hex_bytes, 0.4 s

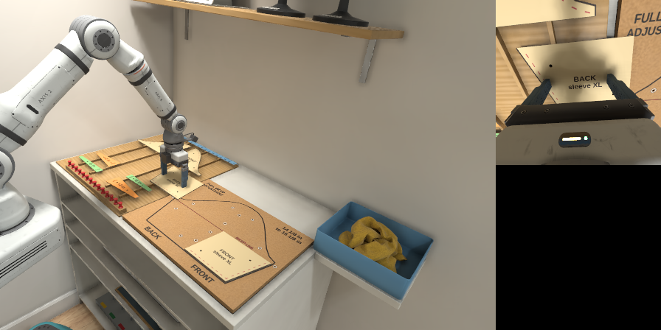R -216 633 1079, 0 100 0, 75 0 -66, 110. Base. Camera 665, 5 45 89, 99 -10 0

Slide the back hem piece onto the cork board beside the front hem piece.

800977805800800800000800800800
